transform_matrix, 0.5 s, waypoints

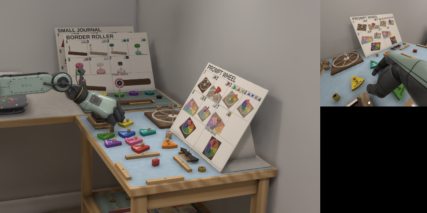R 594 83 52, 45 49 -75, 74 -68 0, 18, tips 19 30 148, 20 82 150, 8 52 90, -13 49 79. Base. Camera 226 -1812 690, 27 92 -29, 96 -27 4
matrix: 0.509 0.736 0.447 0.594 0.551 -0.677 0.488 0.083 0.662 -0.002 -0.750 0.052; gripper: 0.018; thumb: 0.019 0.030 0.148; index: 0.020 0.082 0.150; middle: 0.008 0.052 0.090; ring: -0.013 0.049 0.079
base: 0.000 0.000 0.000

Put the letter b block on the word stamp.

matrix: 0.657 0.243 0.713 0.568 0.164 -0.970 0.180 0.086 0.736 -0.001 -0.677 0.051; gripper: 0.019; index: 0.019 0.083 0.150
